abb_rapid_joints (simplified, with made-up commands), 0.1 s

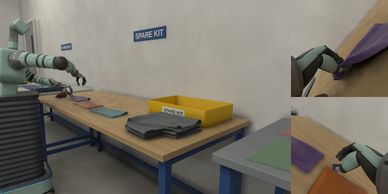R joints 68 66 -67 122 57 -61 102, 503 -116 168, 9 36 -93, 98 11 13, 21, tips 13 23 104, 18 56 105, 4 56 105. L joints 33 55 -55 121 10 -75 101, 496 190 56, 45 -2 -89, -89 4 -45, 3, tips 13 -27 105, 19 -42 106, 5 -42 106. Torso joints 252. Base. Camera -74 -1925 349, 56 81 -16, 82 -57 0
T_ROB_R: MoveAbsJ [67.9,66.4,-66.5,122.3,57.4,-60.8,101.6], v10, fine, tool0;
T_ROB_R: g_MoveTo 20.6;
T_ROB_R: Set_thumb [12.7,22.8,104.3];
T_ROB_R: Set_index [18.1,55.9,104.8];
T_ROB_R: Set_middle [3.9,56.1,105.0];
T_ROB_L: MoveAbsJ [32.6,55.0,-54.5,121.3,9.6,-74.7,101.4], v10, fine, tool0;
T_ROB_L: g_MoveTo 3.0;
T_ROB_L: Set_thumb [13.3,-26.8,105.1];
T_ROB_L: Set_index [19.4,-42.2,105.6];
T_ROB_L: Set_middle [5.5,-42.5,106.4];
Set_torso [252.0];
Set_base [0.0,0.0,0.0];

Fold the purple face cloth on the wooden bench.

T_ROB_R: g_MoveTo 21.0;
T_ROB_R: Set_thumb [12.5,22.6,104.0];
T_ROB_R: Set_index [17.7,55.9,104.4];
T_ROB_L: MoveAbsJ [33.2,55.3,-54.0,121.3,10.7,-74.8,100.8], v40, fine, tool0;
T_ROB_L: g_MoveTo 0.0;
T_ROB_L: Set_thumb [15.0,-50.5,96.2];
T_ROB_L: Set_index [15.8,-28.0,98.8];
T_ROB_L: Set_middle [4.2,-33.7,101.3];
